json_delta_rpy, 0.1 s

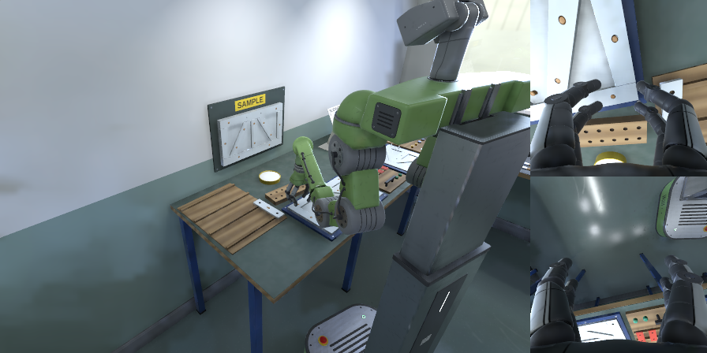R 150 -601 129, 0 0 -100, 0 100 0, 126, tips 18 -74 147, 18 74 147, -18 74 147, -18 -74 147. L 437 105 71, 0 -1 -100, 0 100 -1, 49, tips 18 32 146, 18 -33 146, -18 -33 146, -18 33 147. Base. Camera -414 728 809, 76 -40 -51, -47 -88 0

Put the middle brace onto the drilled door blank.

{"left": {"position": {"x": 11.1, "y": 21.0, "z": -0.8}, "rotation": {"roll": -0.1, "pitch": 0.0, "yaw": 3.3}}}
